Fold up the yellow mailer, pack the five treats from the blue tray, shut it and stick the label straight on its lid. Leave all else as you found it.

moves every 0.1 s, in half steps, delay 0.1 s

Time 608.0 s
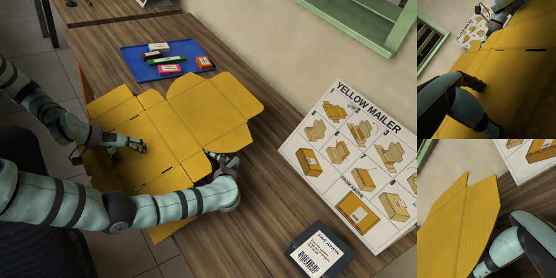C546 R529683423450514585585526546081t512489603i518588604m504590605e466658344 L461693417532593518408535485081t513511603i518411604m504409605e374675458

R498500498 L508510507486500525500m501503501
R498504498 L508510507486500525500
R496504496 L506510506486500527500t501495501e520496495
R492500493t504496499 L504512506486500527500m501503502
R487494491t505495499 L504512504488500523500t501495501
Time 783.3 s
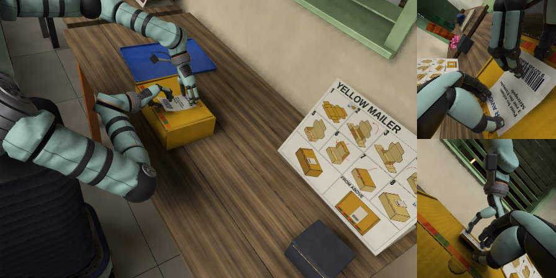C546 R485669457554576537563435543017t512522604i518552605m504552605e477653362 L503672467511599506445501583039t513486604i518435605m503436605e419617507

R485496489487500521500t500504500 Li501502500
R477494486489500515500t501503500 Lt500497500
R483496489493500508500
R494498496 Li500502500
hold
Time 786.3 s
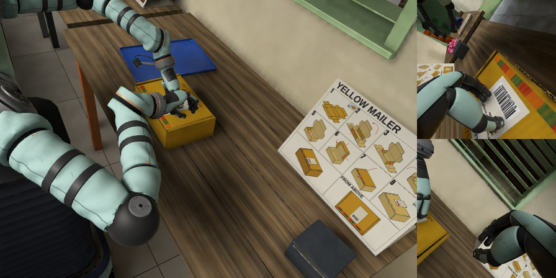C546 R503648421544585530569447548014t513526604i518552605m504552605e482627323 L491672460511599506445501583039t512487604i517436605m503436605e414613514

L496494500
L490484495t501499500
L475486488
L461496481
L471508484
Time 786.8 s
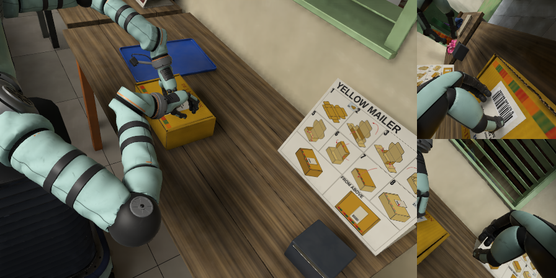C546 R503648421544585530570447548014t513526604i518552605m504552605e482627323 L487671457511599506445501583038t513486604i518436605m503436605e412611516

L486516493
L494512500
hold
hold
R498492500t500494500i500507500m500507500 L498482502
R498486500t500489500i500512500m500512500 L495456508i501500501
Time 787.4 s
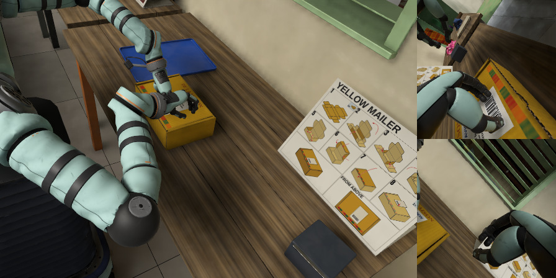C546 R503648421544585530570447548014t513526604i518552605m504552605e482627323 L485672456511599506445501583038t512486604i517435605m503436605e412612517

R498482500t500486500i500515500m500515500 L484440527
R496480500t500489500 L469438546
R496480502 L462438560e452462537
R496482502 L460440568
R498484500 L459442570i500500499
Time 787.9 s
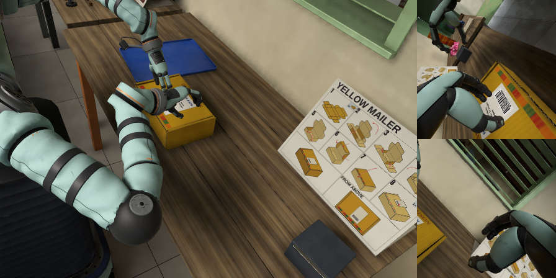C546 R503644421544585530570447548044t512511604i518568605m504568605e482625323 L479657467511599506445501583038t513486604i518435606m503436605e400601526

R498486500 L464448564
R498490500 L477466539
L491488513
L498496502
hold
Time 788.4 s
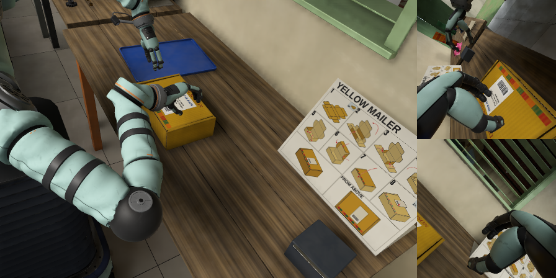C546 R503642421544585530570447548045t512510604i518568605m504568605e483624323 L473648478511599506445501584038t513486604i518436605m503436605e393598530

hold
hold
hold
hold
hold
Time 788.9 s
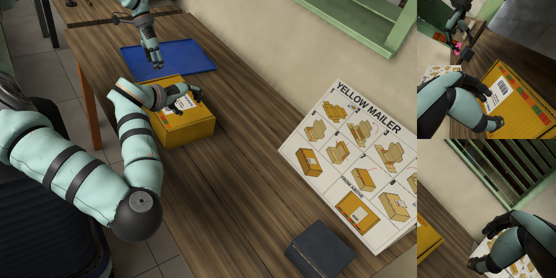C546 R503642421544585530570447548045t512510604i518568605m504568605e483624323 L473648478511599506445501583038t513486604i518436605m503436605e393598530

hold
hold
hold
hold
hold
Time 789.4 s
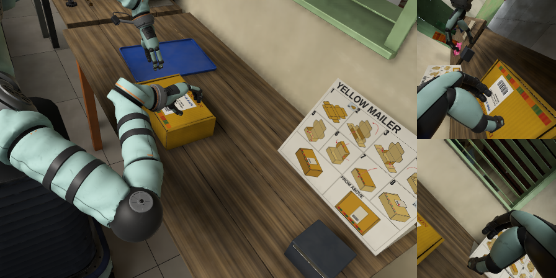C546 R503642421544585530570447548045t512510604i518568605m504568605e483624323 L473648478511599506445501583038t513486604i518436605m503436605e393598530

done
